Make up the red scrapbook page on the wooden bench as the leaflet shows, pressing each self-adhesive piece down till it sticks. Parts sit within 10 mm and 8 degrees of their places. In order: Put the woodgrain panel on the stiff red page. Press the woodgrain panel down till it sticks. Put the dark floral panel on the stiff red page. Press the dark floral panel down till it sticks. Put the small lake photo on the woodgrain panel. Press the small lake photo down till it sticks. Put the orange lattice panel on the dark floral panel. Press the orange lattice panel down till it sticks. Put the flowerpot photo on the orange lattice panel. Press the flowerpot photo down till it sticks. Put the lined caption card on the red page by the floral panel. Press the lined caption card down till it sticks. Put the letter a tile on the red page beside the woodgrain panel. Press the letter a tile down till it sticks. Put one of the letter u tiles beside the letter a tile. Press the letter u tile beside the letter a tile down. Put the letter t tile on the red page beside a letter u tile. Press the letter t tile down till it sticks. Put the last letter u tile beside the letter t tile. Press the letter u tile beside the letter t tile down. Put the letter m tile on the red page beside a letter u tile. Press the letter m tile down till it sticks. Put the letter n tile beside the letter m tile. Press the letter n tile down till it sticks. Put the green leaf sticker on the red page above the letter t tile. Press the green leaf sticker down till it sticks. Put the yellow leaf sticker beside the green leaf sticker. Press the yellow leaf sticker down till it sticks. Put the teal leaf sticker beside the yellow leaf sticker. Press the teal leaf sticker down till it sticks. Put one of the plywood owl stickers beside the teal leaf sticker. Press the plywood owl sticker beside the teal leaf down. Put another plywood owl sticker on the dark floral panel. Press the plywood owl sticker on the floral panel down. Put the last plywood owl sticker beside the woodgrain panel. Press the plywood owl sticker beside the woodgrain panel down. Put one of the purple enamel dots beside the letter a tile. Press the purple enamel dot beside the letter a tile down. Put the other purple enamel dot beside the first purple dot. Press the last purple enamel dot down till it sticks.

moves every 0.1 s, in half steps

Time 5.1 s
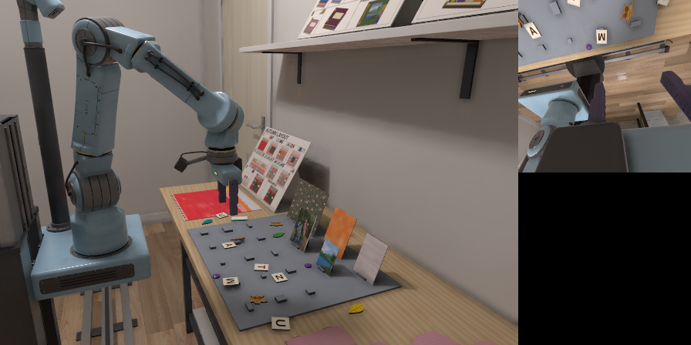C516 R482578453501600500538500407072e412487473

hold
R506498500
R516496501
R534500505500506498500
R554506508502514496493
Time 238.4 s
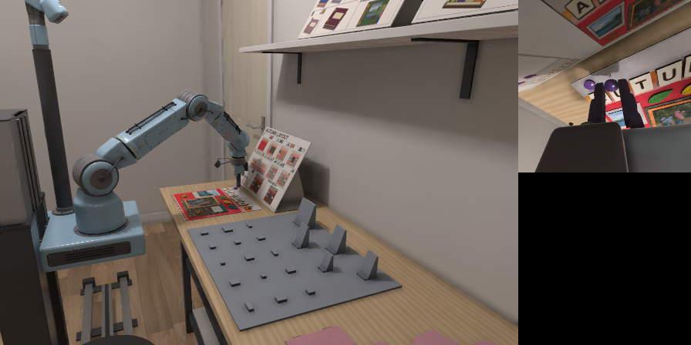C516 R479631645500600500512500401018e442535587

R499532508
R498528506
R500518502500500500510
R500508500500502500507
hold
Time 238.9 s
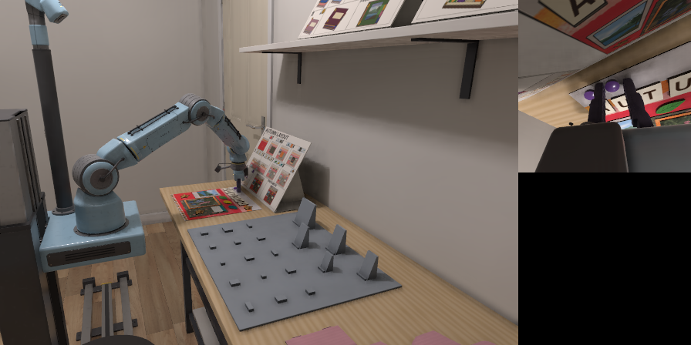C516 R479636646500600500512500401025e443539588

hold
hold
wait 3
R500492502
R500484502500500500475
R500484494
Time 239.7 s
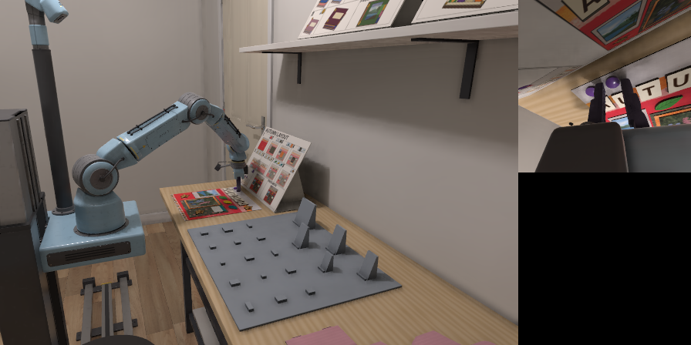C516 R479634646500600500512500401017e442538588

R501490486
R501500486
R501508492
R500514496
R500512500
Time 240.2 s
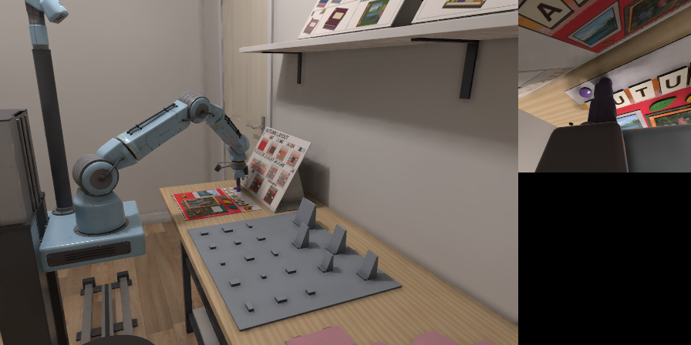C516 R479634644500600500512500401000e443537587

hold
R500508500
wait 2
R500498500500498500510
R498484498500498500512
R497458492
R494436479500500500540
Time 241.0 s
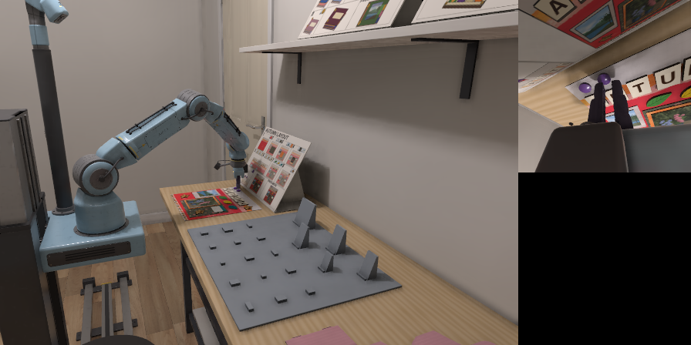C516 R479630643500600500512500401017e442533585

R489422457500500500540
R483414436500500500540
R478410424500500500527
R476418422
R480432428
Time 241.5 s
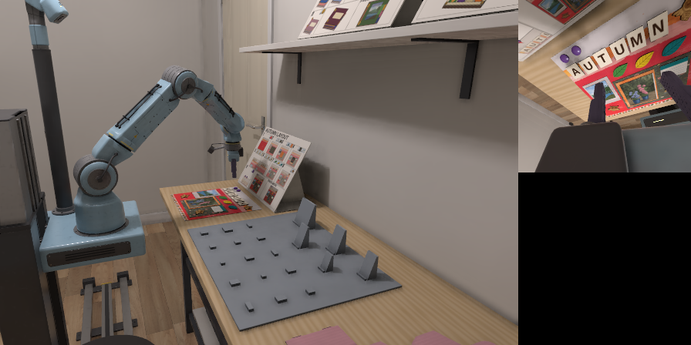C516 R474608626500600501513501401072e433512570

R483448440
R487466459e483470463
R492482475
R497494488
hold
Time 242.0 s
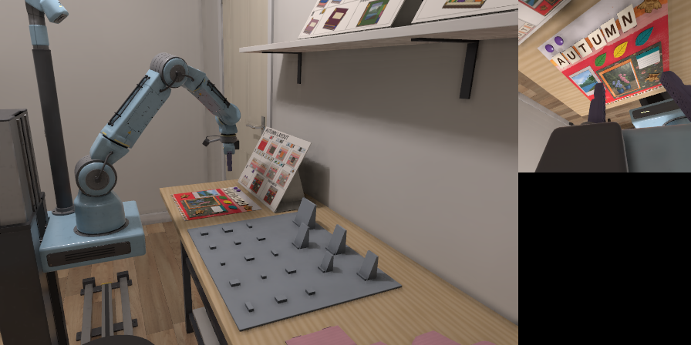C516 R471599616500600500513500401072e429504561

hold
hold
hold
hold
hold
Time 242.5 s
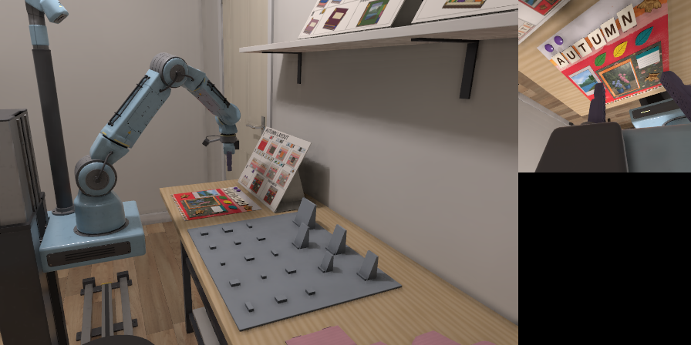C516 R471599616500600500513500401072e429504561

hold
hold
hold
hold
hold
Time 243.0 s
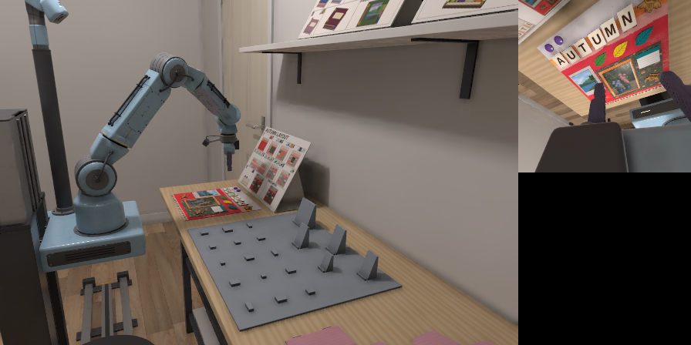C516 R471599616500600500513500401072e429504561

done
